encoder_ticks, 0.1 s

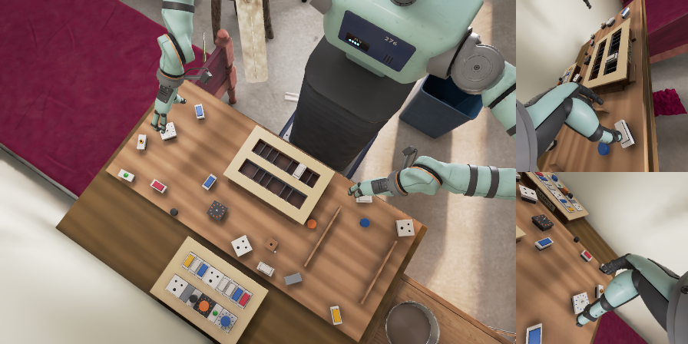R joints -40 137 29 106 96 -31 61, 507 -350 174, 0 0 -100, 100 0 0, 81, tips 13 -10 103, 18 89 104, 3 90 105. L joints 63 86 -68 137 78 -49 41, 382 188 98, 0 0 -100, -67 74 0, 38, tips 13 -4 105, 13 -74 105, 5 -37 62. Torso joints 256. Base. Camera 708 57 1107, -20 -14 -97, -55 83 0
1598,3611,2382,3259,3136,1691,2738,81,13,-10,103,18,89,104,3,90,105,2764,3026,1273,3606,2931,1490,2518,38,13,-4,105,13,-74,105,5,-37,62,256,0,0,2048

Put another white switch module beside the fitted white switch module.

1598,3611,2382,3259,3136,1691,2739,81,13,-10,103,18,89,104,3,90,105,2747,3052,1253,3570,3017,1568,2300,38,13,-4,105,13,-74,105,5,-36,62,256,0,0,2048
